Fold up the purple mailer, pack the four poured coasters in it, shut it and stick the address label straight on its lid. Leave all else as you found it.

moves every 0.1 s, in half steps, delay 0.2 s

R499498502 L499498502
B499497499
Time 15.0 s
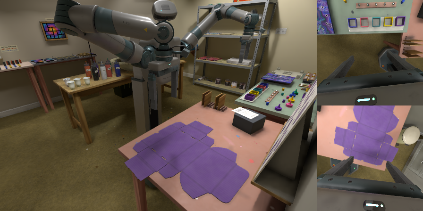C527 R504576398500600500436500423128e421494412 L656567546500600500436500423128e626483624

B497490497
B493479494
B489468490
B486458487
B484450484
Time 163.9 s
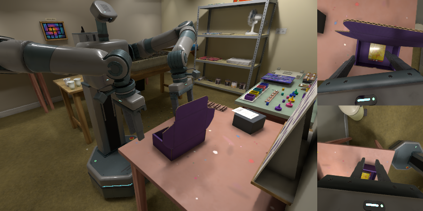C527 R477593365510599509434500575040e386518368 L532598408515598487450496413118e540510498

R529516482512508488500 L566434542505414515500e500478513
R543528469520512482500 L569444518505416515500e491494491
R552534464525512477500 L567454492505416515500e481514465
R557532471523512478500 L566468471504420514500e468532438
R557526484517510481500 L559478456503428512500
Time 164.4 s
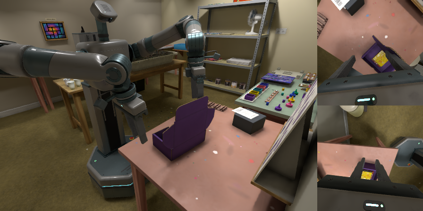C527 R483597361519597518438498578040e387524367 L547583415506600499517498402118e540506501

R559514507 L548492457502440510500
R560504529504504494500 L538504464502454508500
R562498541 L525526479500470504500
R556498544 L514546491500484500500
R540498532 L505560502
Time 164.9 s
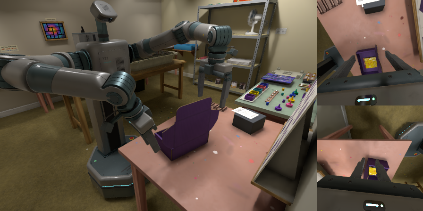C527 R496601362528593524442496581040e394529367 L557582406498600503556504417118e532516487

L498564505
L498548505
hold
hold
hold
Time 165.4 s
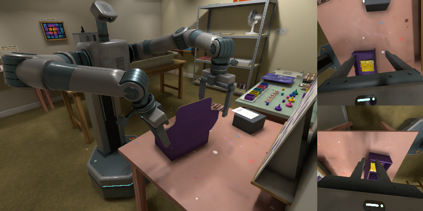C527 R501601365528593524442497581040e398529368 L558593406498600503558503419118e534521487

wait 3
R502498504
hold
hold
R500496504
hold
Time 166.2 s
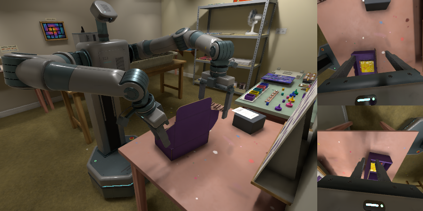C527 R501601366528593524442497581040e399529368 L558594406499600503558503419118e534521487

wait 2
R500498504503510501460 L505498496501500502460
R499498507503518501500 L510498489501500502460
R499498507503516501500 L514500482503500501460
L514500482503500501460
L508500489502500499460
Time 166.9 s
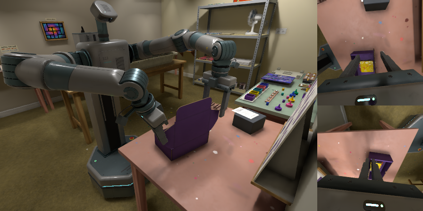C527 R501601366530593523448495585002e397529367 L560593404498600504558504419069e531524482

L504500498500500500460
L500498504
hold
hold
hold
hold
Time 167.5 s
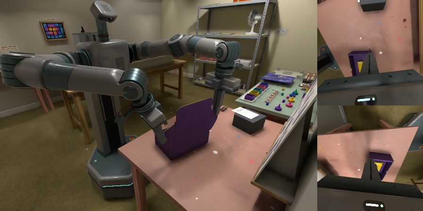C527 R501601366530593523448495586002e397529367 L561594402497600504558505419002e526528477

hold
L496498511
L494496512
hold
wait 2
R495498513497520499500e489484501 L494498510497480499500
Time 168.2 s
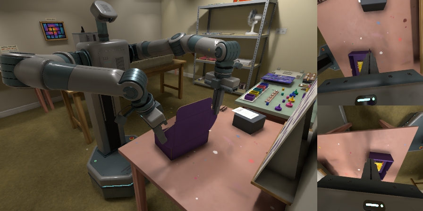C527 R501601366530593523448495585002e397529367 L561593403498600504558505419002e528526479

R491496522495542498500 L488498517496462497500
R489498532492562497500 L483498524493442494500
R489498538492570497500 L477498526491434495500
R492498539494574496500 L476500525491428495500e530456544
R493500541494574496500 L475500521492428497500
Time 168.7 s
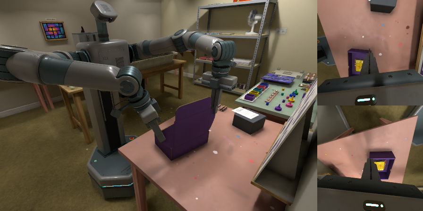C527 R499601370536593510475499597002e391522368 L559594405500600501578501437002e535520487

R497500541493574494500 L473500517492428497500
R502502541495574494500e535476512 L472500516490428498500
R506502541494574492500e547490511 L474500515490428498500
R510502540496576491500e564496514 L473502513489428501500
R514504538496576491500e578488520 L473502508487426502500
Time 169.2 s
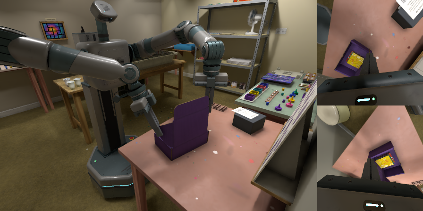C527 R499601379539590482534504594002e393513370 L553594409504600494599496489002e538511495

R517504536496576491500 L473502508487426502500
R521504534497576488500 L474502506486426502500e505486515
R522504532496576486500 L475502503484428503500e508490516
R517508527490564485500 L477508509477440498500e521490534
R510514526482548480500 L478512515467456491500e525478552
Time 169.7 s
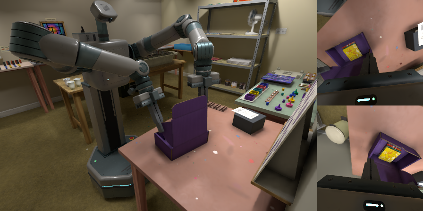C527 R502602385530586460578501562002e410511376 L548595410508599488591498541002e538504499

R501520521471528476500 L480520523458476482500e523464562
R494526520465514477500 L480524527457488479500
R491528518460506477500 L482526528456496477500
R490528516460502477500 L482528528458500478500
R491528513460502477500 L483530526463502478500e517504527
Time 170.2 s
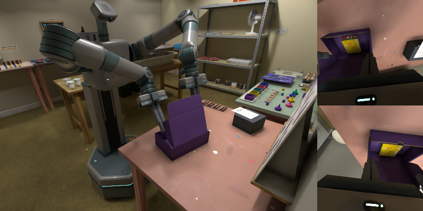C527 R503607389536571439587498549002e425515380 L545599413522591466584501555002e541496510

R494526510464502480500 L484526523467502482500e541544529
R497518508475502485500 L489518514477500489500e539550521
Le523532511
hold
hold
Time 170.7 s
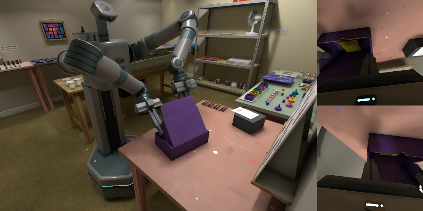C527 R502611391544551426587497549002e437525384 L542604417532578446584502554002e546500516

hold
L496498502501500502540
L496498502501500502540
L498498501501500502534
hold
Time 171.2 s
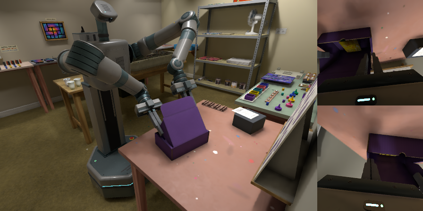C527 R502611391544550425587497549002e437525385 L542604417532578447584502554042e546500516

hold
L495488509502500499500e506504508
L489470519e511500523
L479440534506504499500e518494547
L470410550510510498500e507466561
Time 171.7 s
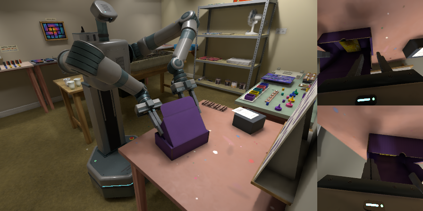C527 R502611391544550425587498549002e437525385 L541602418532579447584502554050e547500518

L466394554515518495500
L465394552518524491500
L466406536523536487500
L467420515528550480500
L471434494533564476500
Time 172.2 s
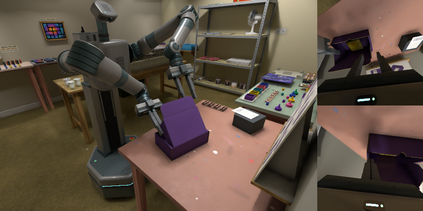C527 R502611391544550425587498549002e437526385 L535581428528583452592491539050e545488530

L470444479535572472500
L472454469537578471500
L477460460536580469500e478496453
L480470450535582470500e483510442
L486480438531582472500e487524431
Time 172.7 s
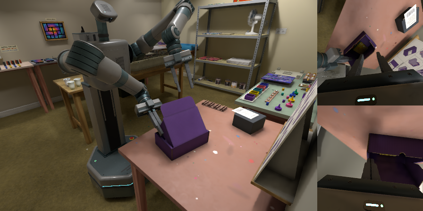C527 R502611391544550425587498549002e437526385 L530572423523589460595471489050e539482526

L491488429530584475500e490538423
L494496423528584476500
L497502428525576479500
L499508438520562482500
L501520455514542487500
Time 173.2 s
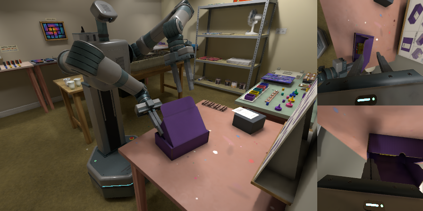C527 R502611391544550425587498549002e437526385 L528569409518593468565464433050e536488511

L504532471507524492500
L504530485
hold
L502506499
hold
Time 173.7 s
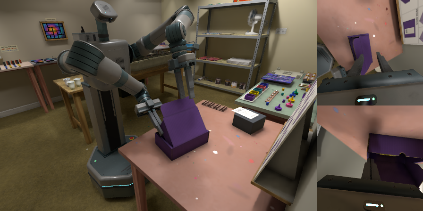C527 R502611391544550425587498549002e437525385 L529574402517594471549466420050e535494504

hold
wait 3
L499498498
hold
hold
hold
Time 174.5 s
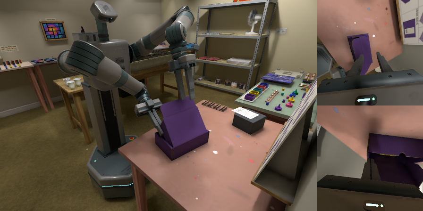C527 R502611391544550426587498549002e437525385 L529575402518594471549466420050e535495503

hold
L493510512
L484522523
L479536534
L478544537
L481554531503500501500e508512498
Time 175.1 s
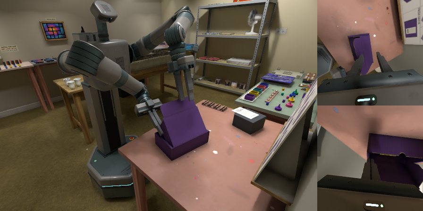C527 R502611391544550426587498549002e437525385 L527578404518594470549466420050e536495505

R498498501 L488566521509500505500
L497572508518500509500
L505574496527500514500
L511568486536500520500
L513558481543500526500
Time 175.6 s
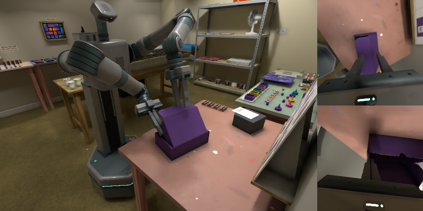C527 R502612391543550425587498549002e437526385 L525590408514597478550474417050e537500502

L512546479547500529500
L509536482542500527500
L504522489529500519500
hold
L497504499504500503497
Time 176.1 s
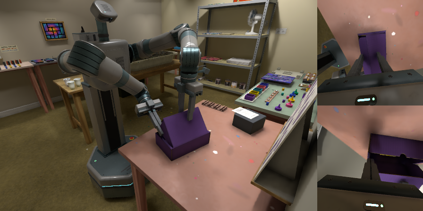C527 R502612390543550425587499549002e438526385 L528599404494599510552511415051e530518483

L496504502500500500508
L496504502500500500510
hold
L498502501498500501490
hold
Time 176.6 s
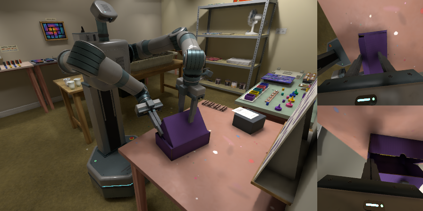C527 R502612391543550425587499549002e438526385 L528599404494599511551512415060e529520482

hold
R499498503 L498498501500500500497
hold
hold
hold
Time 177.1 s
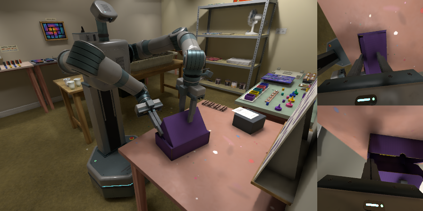C527 R502612391543550425587498549002e437525385 L528599404494599511551512415050e529520482

R499498503499500498520 L499500503500500500490
L499500503500500500490
L497500504500500500495
hold
R497496504
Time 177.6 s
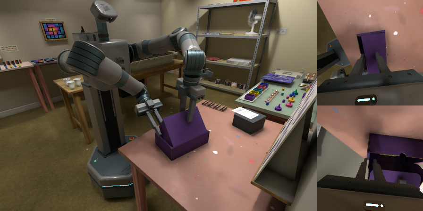C527 R502612391543550425587498549022e437526385 L528599404494599510551512415038e529520482

R491488518
R481476534e509484509
R471464551503498501500e509476514
R466456558e510472515
R465458557e508476512
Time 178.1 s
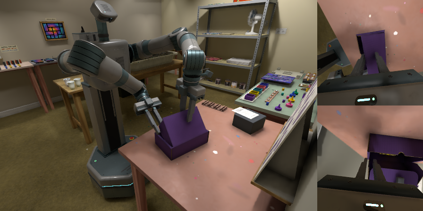C527 R499609395544550425587498549022e438524386 L528599404494599510551512415038e529520482

R466462545501500502500e508478512 L497500504497500499500
R464468522 L495510509488500493500
R457472494501500502500 L492520515475500485500
R443474459509500505500 L488530521463500478500
R434474432521498508500e352452431 L489536523458500476500e541448573
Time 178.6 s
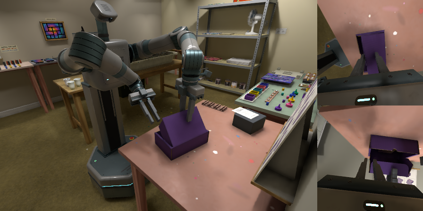C527 R492601402544551426587498550022e438519387 L527600405498600505552505415038e532517486

R445482431530496512500e332450431 L490534520463500478500e529458557
R467490454524496509500e380464457 L491522513e515478531
R488496484513498505500e442486481 L494512507491500495500e507496510
R499498498
hold
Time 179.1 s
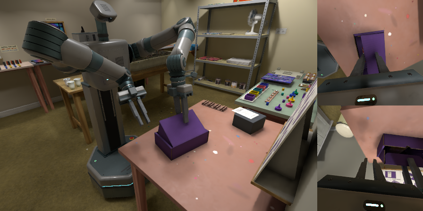C527 R482598391542564436586495551022e413511376 L525606408512598482551478417038e538508496

hold
L499498503500500500500
hold
hold
hold
hold
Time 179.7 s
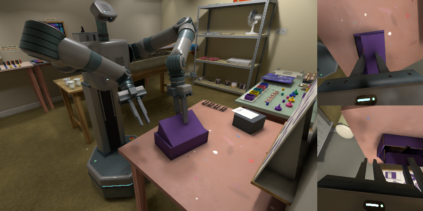C527 R483598391541564436586495551022e413511376 L525606408512598481551478417038e538508497

R501496511492500497500 L503496501506500504500
R502494514491500495500 L504496503507500506500
R497498493512498506500 L503508505494500496500
R490502460542496518500e374478469 L499524512477500484500
R485502441566492526500e323472463 L495536513466500479500
R486500438577488527500e331488470 L491538513466500479500e509490518
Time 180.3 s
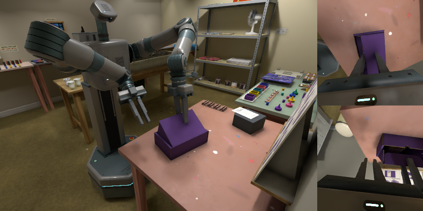C527 R483598391541565436586496551022e408510375 L526606408511598481551478417038e538507497

R490496443582488528500e366528471 L492528511473500486500e510504511
R496494444581488526500e411570467 L494516507e507508506
R497492451576488526500e455582470 Le504508500
R493492457568488523500
R493492472550490516500
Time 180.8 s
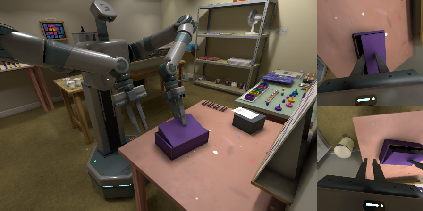C527 R480599378526595483585486552022e382515369 L525612409523590462547456423038e539505500

hold
hold
hold
hold
hold
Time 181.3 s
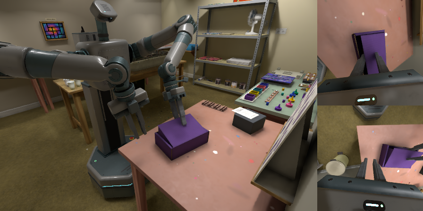C527 R479598373518598511583479551022e383521367 L525612409523590462547456423038e539505500

L495504513512502507514
L491508522524502513500
L490514525536502520500
L491516522542500524497
L491518518547500529500
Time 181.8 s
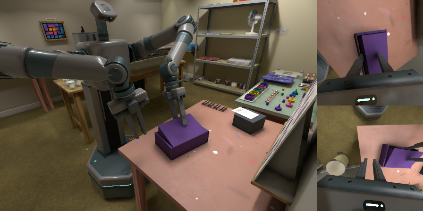C527 R479598373518598511583479551022e383521367 L523613412516595474549469418053e539506499

L492522515548500530500
L494524510542502527500
L494526507532502520500
L495518504519500513500
L495514504510500506500
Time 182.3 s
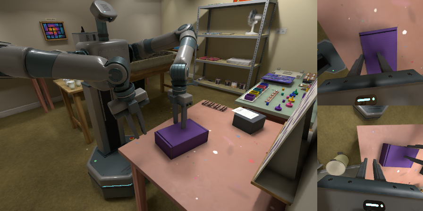C527 R479598373518598511583479551022e383521367 L523616413499600502551502414050e538518492

hold
hold
hold
R501498502500500500518 L498494505
L502472508
L522440518497500499500
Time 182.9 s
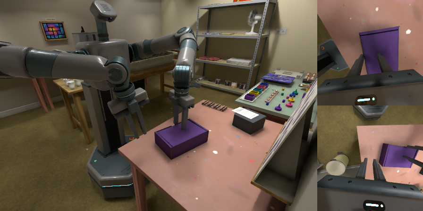C527 R479598373518598511583479551027e383521367 L523616413498600503551504414050e538520490

L550418530488500493500
L589436546475500485500e550444596
L619468559464500480500e565456622
L640498566458500478500e571472639
R505500502 L648508569455500475500e570490646
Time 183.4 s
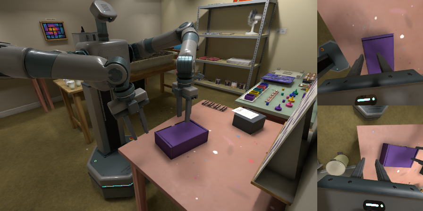C527 R479598373518598511583479551040e383521367 L532606418503600495551494414050e545510504

R521502503 L647510572457500474500e574524655
R545504505499500503500 L645508573457500474500e570546662
R582508510 L645508573457500474500e566570666
R611510514497500504500 L649508571454500473500e556590668
R612510511497500504500 L649506571454500473500
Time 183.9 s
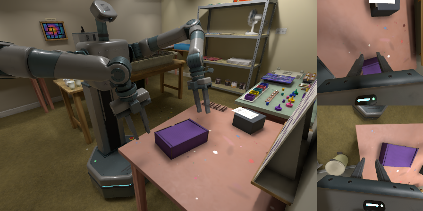C527 R485598373517598511584480551040e390521368 L566608434523590462546456423050e559514538

R591508510 L648504574456500472500
R552504506496500502500 L640500571457500474500
R521500503 L629500567459500475500
L604498555467500478500
L578500543476500483500
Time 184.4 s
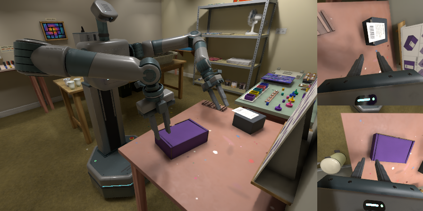C527 R502600375514599509584483551040e408521371 L593609447536571439537429440050e565533570

L544498523486500489500
hold
hold
hold
hold
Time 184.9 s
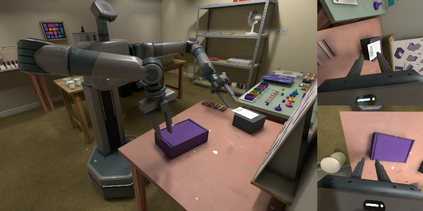C527 R503600375515599509584483552040e408521371 L607609453542558430529418450050e564541580

hold
hold
R497498499 L497498499
Le501494493
hold
R496498500 L497496499
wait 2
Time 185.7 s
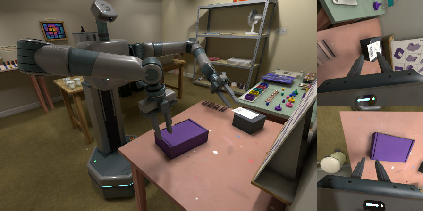C527 R503600375515599509584483551040e408521371 L607609453542558430529418450050e564541580

hold
L508502485
L517504470
L522504458
L520502459
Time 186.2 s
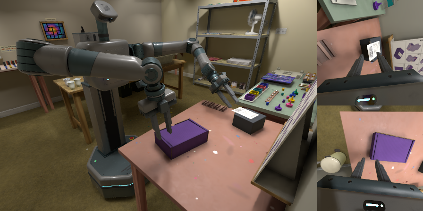C527 R502600375515599509584483551040e408521371 L608610451542558430529418450050e565541577

L513500472
L507498488
hold
hold
hold
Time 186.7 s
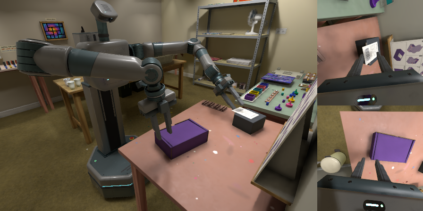C527 R502600375515599509584483552040e408521371 L611610446542558430529418450050e566540571

L497498499500500500460
L497498499500500500460
L496498500500500500464
hold
L498496501
